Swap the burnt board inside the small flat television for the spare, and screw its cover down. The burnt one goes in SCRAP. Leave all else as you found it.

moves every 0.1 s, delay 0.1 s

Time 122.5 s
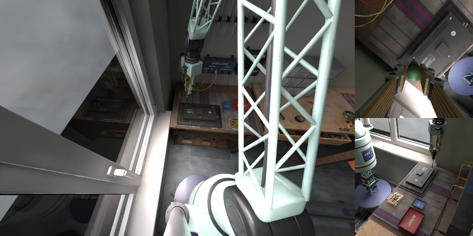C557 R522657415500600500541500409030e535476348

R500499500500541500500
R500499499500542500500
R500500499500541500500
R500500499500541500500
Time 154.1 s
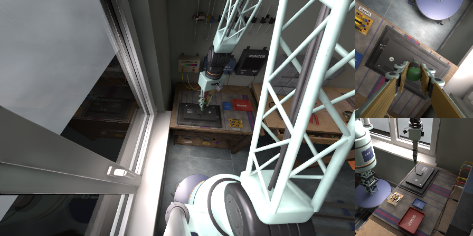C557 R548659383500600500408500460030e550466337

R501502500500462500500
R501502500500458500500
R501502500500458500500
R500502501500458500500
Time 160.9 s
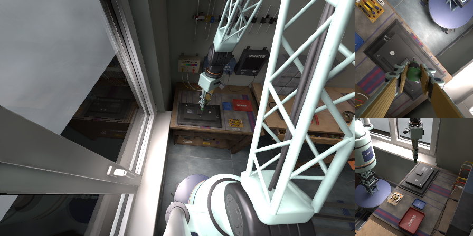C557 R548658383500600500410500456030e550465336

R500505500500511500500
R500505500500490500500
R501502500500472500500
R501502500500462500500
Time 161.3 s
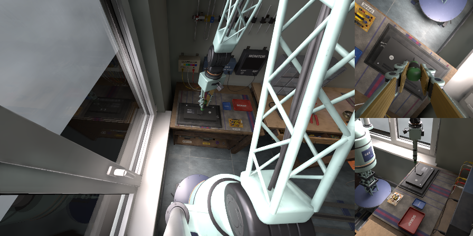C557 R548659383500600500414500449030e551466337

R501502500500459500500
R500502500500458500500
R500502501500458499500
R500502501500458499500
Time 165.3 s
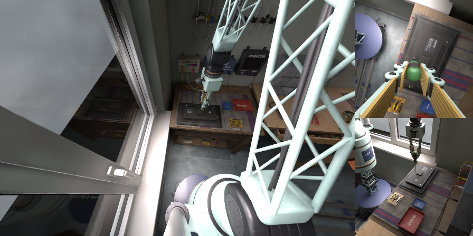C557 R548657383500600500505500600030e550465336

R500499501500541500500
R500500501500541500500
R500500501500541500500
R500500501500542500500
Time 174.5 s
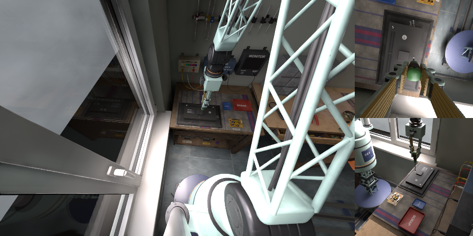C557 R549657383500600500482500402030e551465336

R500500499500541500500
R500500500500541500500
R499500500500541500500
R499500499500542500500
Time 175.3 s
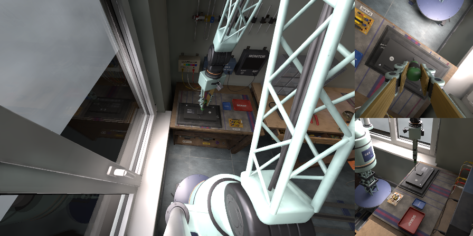C557 R548659383500600500406500466030e550465337

R500502499500472500500
R501502500500461500500
R501502500500458500500
R501502500500459500500
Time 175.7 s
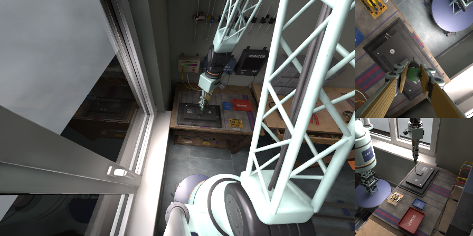C557 R548659383500600500433500425030e551465337

R500502500500458500500
R500502501500458500500
R500502501500458500500
R500502501500459500500
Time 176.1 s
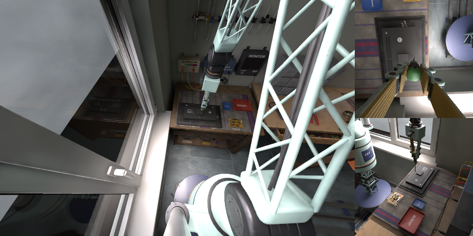C557 R548659384500600500489500401030e551466337

R500502500501459500500
R500502500501459500500
R500502501500458500500
R500502501500458499500
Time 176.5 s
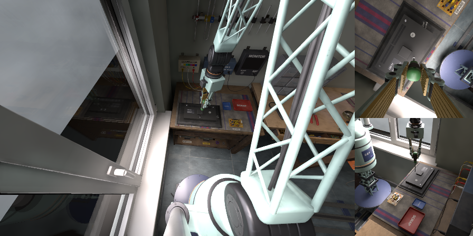C557 R548658384500600500547500412030e551466337

R500502500501458500500
R499502500501458500500
R499502501500459500500
R499502501500458500500
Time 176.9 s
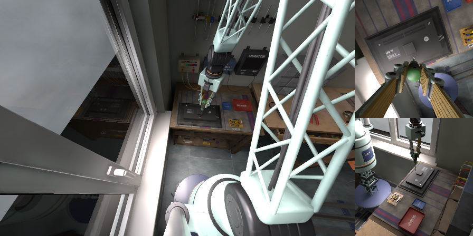C557 R548658384500600500589500455030e550466337

R499502500501458500500
R499502500500459500500
R499502500500458500500
R499502500500457500500
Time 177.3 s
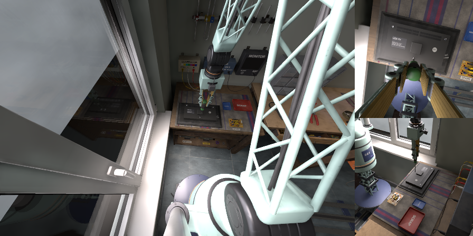C557 R548658384500600500599500515030e550466337

R499502499500458500500
R499502500500459500500
R500502499500458500500
R500502499500458500500
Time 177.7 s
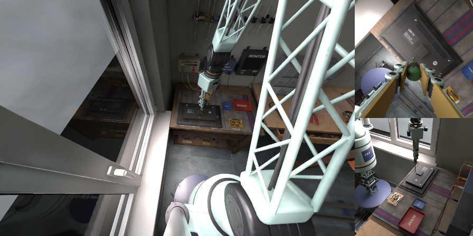C557 R548658384500600500572500569030e550466337

R500502499500458500500
R500502499500459500500
R500502499500459500500
R500502499500459500500
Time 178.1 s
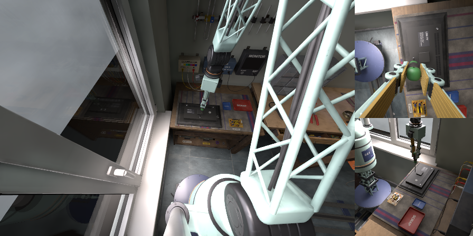C557 R548658384500600500519500598030e550465337

R500502499500459500500
R500502499500458500500
R500502499500458500500
R500502499500458500500
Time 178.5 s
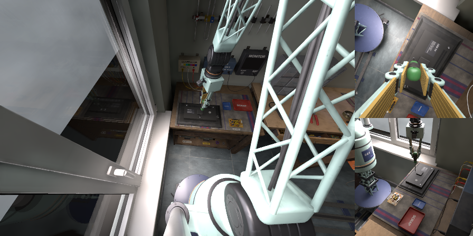C557 R548658383500600500460500592030e550465337

R500502499500458500500
R501502499500458500500
R501502499500458500500
R501502499500458500500
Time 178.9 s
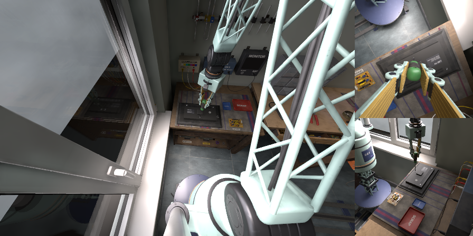C557 R548658383500600500419500558030e550465337

R501502500500468500500
R500502500500484500500
hold
hold
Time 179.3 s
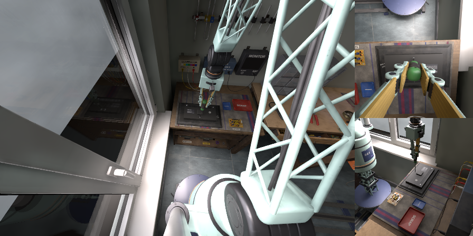C557 R548658383500600500403500525030e550465337

hold
R503490500500501499500
R508480501500504498500
R522481503501512496500
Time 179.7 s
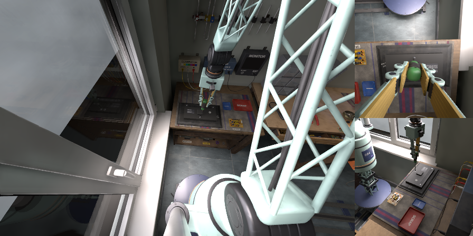C557 R549654383501600500404501527030e551463333

R536492507501519493500
R545499509500523491500
R548501509500524489500
R551504509501524488500
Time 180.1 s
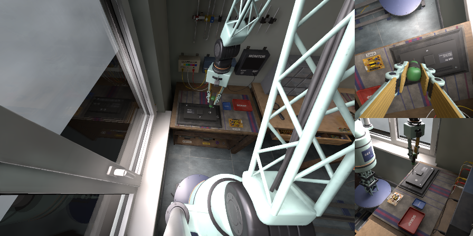C557 R567652386510599499418509556030e557463334

R553506510502523487500
R555507510503523486500
R556507510504523484500
R555507510505523484500
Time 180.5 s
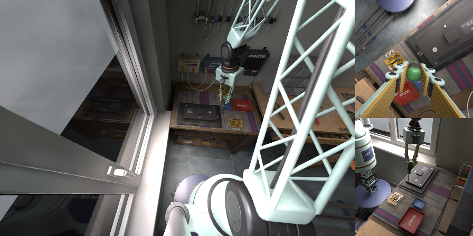C557 R590655390525597495445519581030e564469341

R555506510506522483500
R555507510507521483500
R555508511509520483500
R552512510511519483500
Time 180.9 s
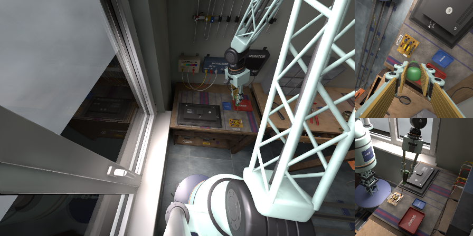C557 R613658394542590492478518596030e570476349

R548517509511517484500
R540527508511515484500
R529538506510512485500
R516539504508508487500
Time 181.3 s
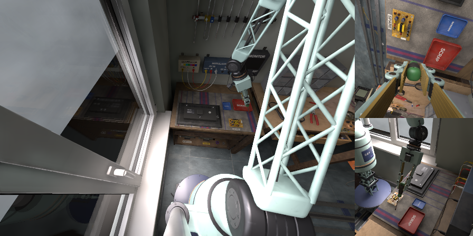C557 R631670398558581493504506600030e575490362

R506533502505504491500
R499525500503502496500
R497523500
R491522500
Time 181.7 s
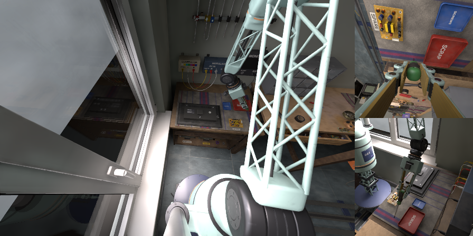C557 R632682398564577494509500600030e573503372

R483522501
R480527502
R481530502
R484531502
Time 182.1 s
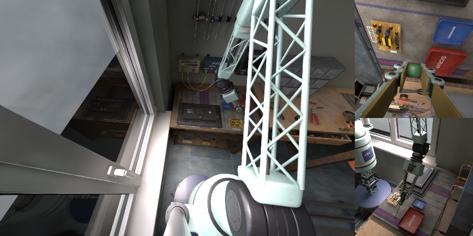C557 R624692399565576494509500600031e567512379

R486532502500499502500
R490530501
R493526500
R496521500
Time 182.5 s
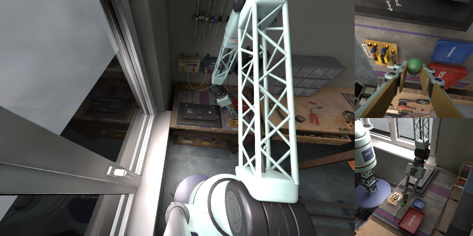C557 R619704399565576494509500600031e563523385

R498517501500501502510
R499511500500501502508
hold
hold
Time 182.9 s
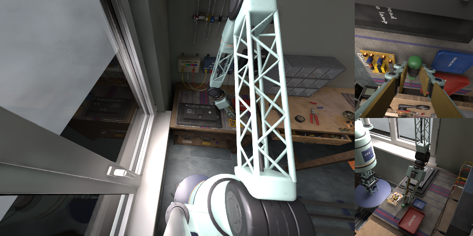C557 R619709399565576493510500600040e563528388

hold
hold
R499486501501501500500
R499474501502505500500
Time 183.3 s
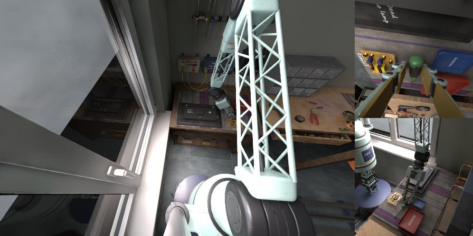C557 R619707399564576494510500600039e563525386

R497471500505517500500
R496478501507529500500
R495483501508535500500
R494484500509537501478
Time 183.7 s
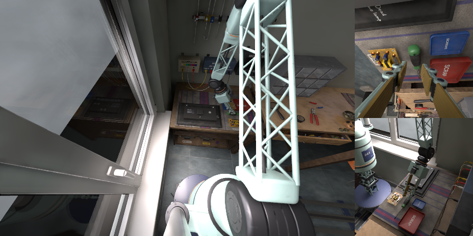C557 R617696400559578480544490589039e565517382

R493487500508539504500
R491489501507540506500
R489492502507540508500
R487495502506540509500
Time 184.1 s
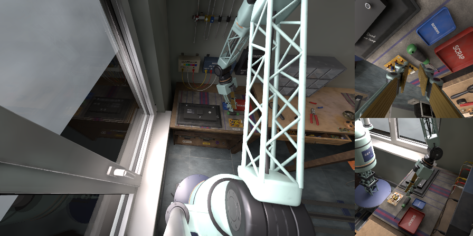C557 R613691400537585461586485549017e575514379

R485497502505540512500
R483499504504540514500
R483499504503540515500
R483500504502539516500
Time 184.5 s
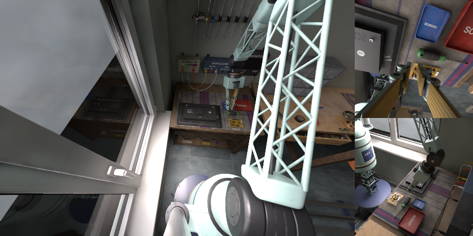C557 R606690401498590457600499494017e591514376

R484500503501539518500
R484500504500539520500
R484501504498539520500
R484502504497538521500
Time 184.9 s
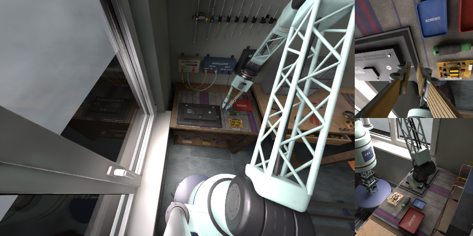C557 R599690403457584469579519442017e611518372

R484502504497538521500
R485502503496538522500
R485502503495538522500
R486503504494538522500
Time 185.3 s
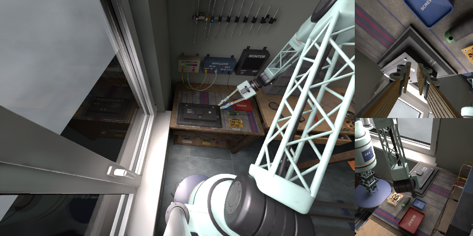C557 R592690404425566496531530410017e630527366

R486504504492537521500
R487505504491536521500
R487507503490536520500
R487507503489535518500
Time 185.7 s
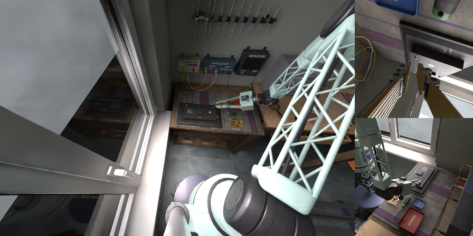C557 R586692406417546531474517405017e644538363

R489506503491529514500
R491505501493522510500
R495503500496513507500
R498501500498505503500
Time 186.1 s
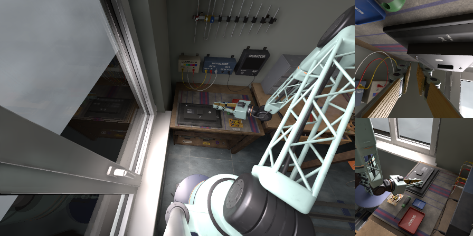C557 R582694407424538554442501418017e647544363

R500501500
hold
hold
R499503500
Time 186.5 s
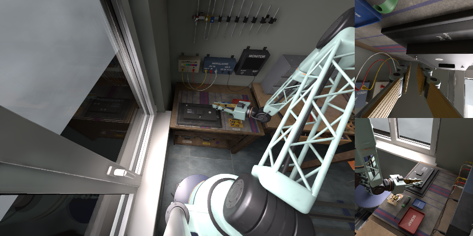C557 R582694407425538554442500419017e647544363

R499507500
R499510500
R500509500
R500506500
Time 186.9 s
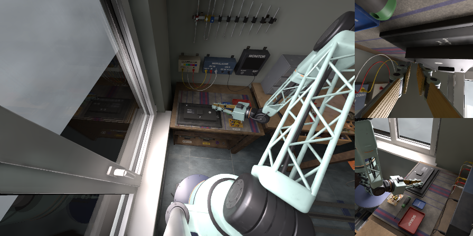C557 R582698407424537553442500418017e648548365

hold
hold
R500500500500500500482
hold
hold
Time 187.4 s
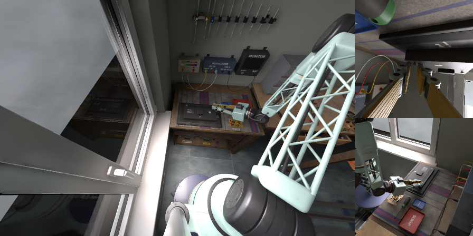C557 R582698407424537554442500418017e648549365

hold
hold
hold
R500499500
R500498500
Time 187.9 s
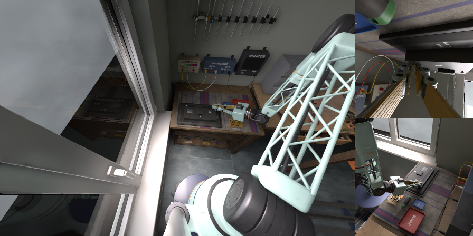C557 R582698407424537554442500418007e648549365

R500497500
R500497500
hold
R500499500
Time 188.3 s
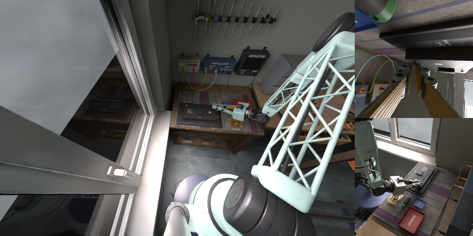C557 R582697407424537554442500418007e648547364

hold
hold
R504489502499497498500
R509480505496492495500
R516480508492485489500
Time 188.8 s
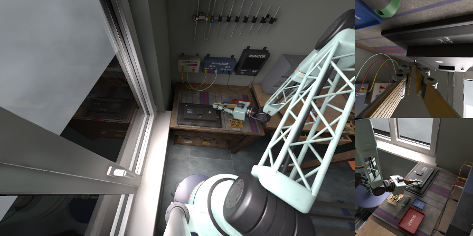C557 R583694408423539551444500417007e647545364

R522487513489480483500
R527494516488480478500
R530499517488483473500
R531502518489486470500
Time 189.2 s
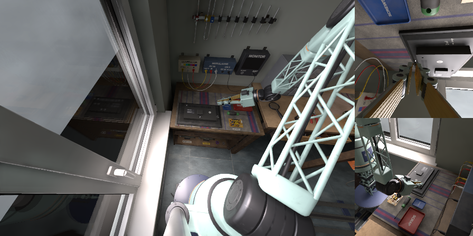C557 R594690414428566520471497404007e633523362

R531503518490489469500
R530505518492491468500
R529508517494493469500
R527511516496494470500
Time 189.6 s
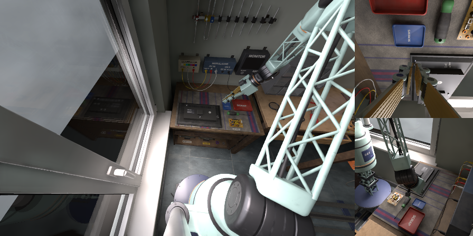C557 R607692420459591502483494402007e616513366

R523517514498495472500
R517522511500495474500
R511524508501496478500
R505522505502496483500
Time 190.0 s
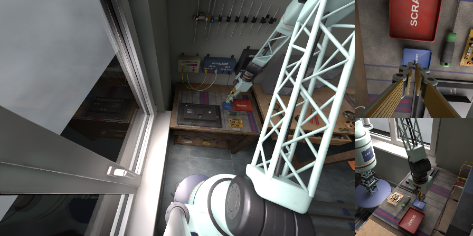C557 R616700425491600499488498401007e603513372

R502515503502497489500
R500506501501499495500
hold
hold
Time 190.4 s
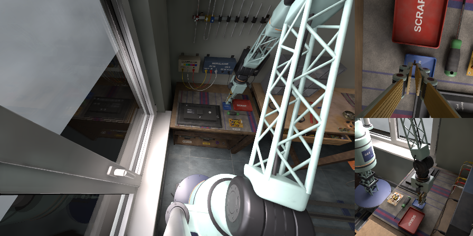C557 R616704426500600500490500400007e599515374

R499506500
R498511500500499500500
R499513500
R499511499
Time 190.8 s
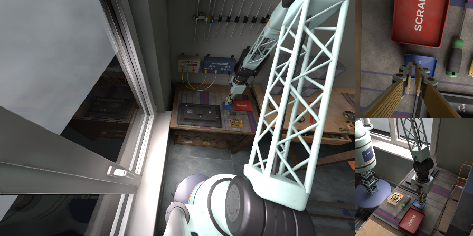C557 R616707426500600500491500400007e599517375

R500506499
R500502500
hold
hold
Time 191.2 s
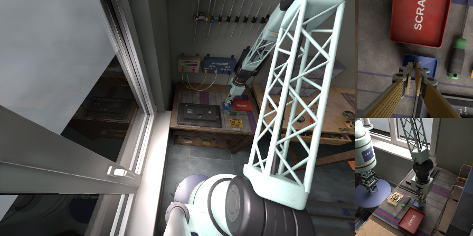C557 R616709426500600500491500400007e599519376

R500500500500500500510
R500500500500500500507
hold
hold
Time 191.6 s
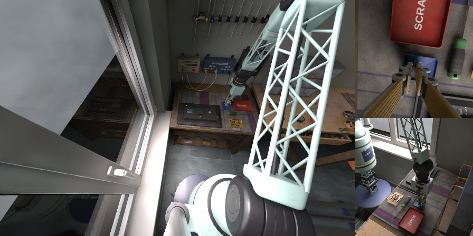C557 R616709426500600500491500400017e599519376

hold
hold
hold
hold
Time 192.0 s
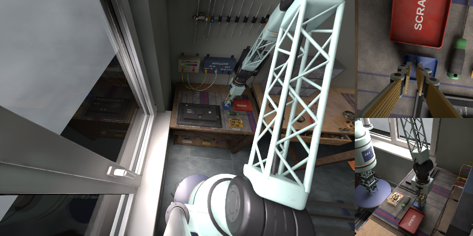C557 R616709426500600500491500400015e599519376

R499486500500500501500
R498472500500501502500
R491459498500503507500
R482459497499504513503
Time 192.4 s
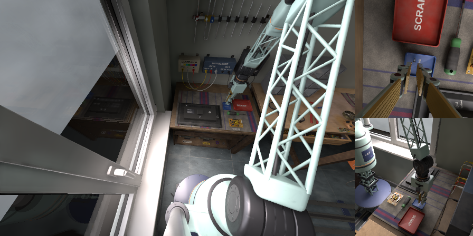C557 R614699425496600501489500401015e599511371

R467469494498504519500
R453482493498504523500
R445495493499504526500
R444498492500505529500
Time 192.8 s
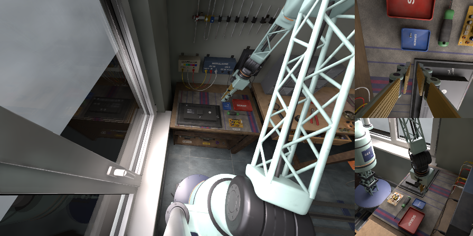C557 R596690423469595500484494401018e602507368

R444500492502506530500
R444501492504507531500
R444500492506509530500
R445501492507511529500
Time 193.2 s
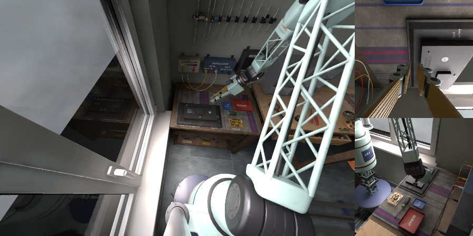C557 R572690419436576508477491403018e609516371

R445501492508513527500
R446501492508514525500
R446501492509515521500
R446502493509515516500
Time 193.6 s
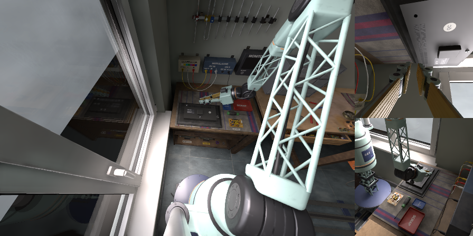C557 R548690416419551529461492408018e611529377

R447505492509515511500
R451509493509514507500
R462511494507511503500
R474511495505507501500
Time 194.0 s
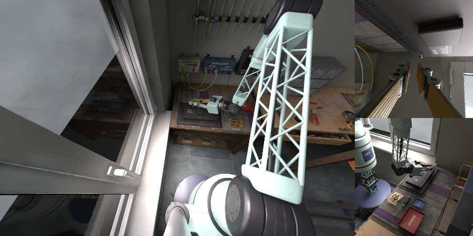C557 R529692413423539550445498417018e599542387

R486507497
R495503498501501501500
hold
hold
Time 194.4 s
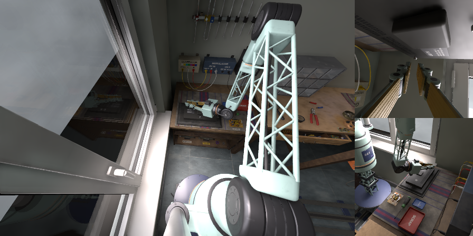C557 R525694412425538554442500419018e595547390

R500505501
R499509501
R499510500
R499508499
